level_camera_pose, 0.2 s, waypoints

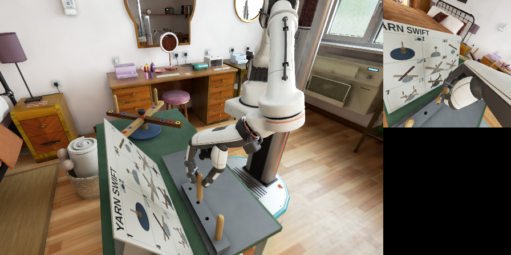R 25 417 392, -17 98 -11, -83 -8 56, 9, tips 22 50 177, 33 82 178, 9 80 178, -14 60 80, -31 60 72. Base. Camera 577, 0 53 85, 100 0 0
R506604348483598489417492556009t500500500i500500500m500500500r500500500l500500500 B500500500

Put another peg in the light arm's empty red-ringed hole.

R499601359483598490421492561000t500512496i499494498m500494497r500501499l501500500
